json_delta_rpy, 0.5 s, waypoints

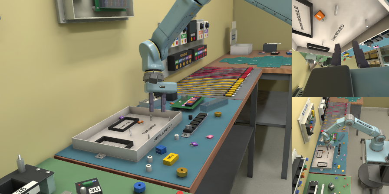R 623 100 63, -12 35 -93, -77 -62 -13, 28. Base. Camera 230 855 342, 47 -84 -27, -88 -47 -6

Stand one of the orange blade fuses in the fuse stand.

{"arm": {"position": {"x": 45.0, "y": 3.4, "z": -11.3}, "rotation": {"roll": -14.5, "pitch": -6.1, "yaw": 16.2}}}
